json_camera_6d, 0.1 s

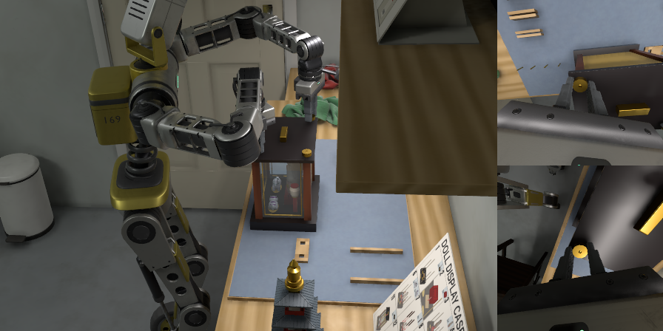R 17 -43 1768, 6 84 54, 86 -32 40, 25. L 182 -149 1914, 6 84 54, -44 51 -74, 25. Base. Camera 1186, -6 -84 -54
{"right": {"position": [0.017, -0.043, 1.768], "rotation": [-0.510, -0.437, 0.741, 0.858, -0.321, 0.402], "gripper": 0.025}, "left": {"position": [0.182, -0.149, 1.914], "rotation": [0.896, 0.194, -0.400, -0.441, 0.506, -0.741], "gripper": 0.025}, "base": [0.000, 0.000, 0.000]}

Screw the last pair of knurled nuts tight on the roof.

{"right": {"position": [0.016, -0.042, 1.768], "rotation": [-0.512, -0.436, 0.740, 0.857, -0.321, 0.403], "gripper": 0.036}, "left": {"position": [0.182, -0.148, 1.914], "rotation": [0.892, 0.197, -0.406, -0.447, 0.506, -0.738], "gripper": 0.036}, "base": [0.000, 0.000, 0.000]}
